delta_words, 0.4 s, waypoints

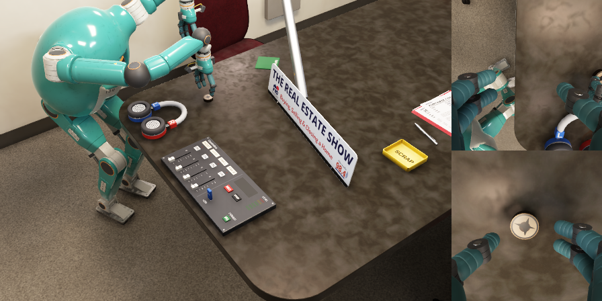R -137 1168 1699, 1 100 0, -55 0 84, 60, tips 0 -39 145, 12 38 147, -12 38 146. L -202 1047 1889, 0 100 0, 54 0 -84, 66, tips 0 42 145, 12 -41 147, -12 -41 147. Base. Camera 1215, -3 66 75, 100 5 0

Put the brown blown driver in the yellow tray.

R right 2 down 11 near 2 tipaway 0 close 10t500505500i500495500m500495500 L right 0 open 1t500500500i500500500m500500500 B500500500
